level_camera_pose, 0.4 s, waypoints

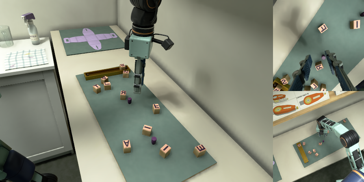R 26 381 552, -1 100 0, -19 0 -98, 42. Base. Camera 476, 3 60 80, 100 -5 0
R507595388499600500481500402042 B500500500

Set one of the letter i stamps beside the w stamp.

R517595354499600500447500415042
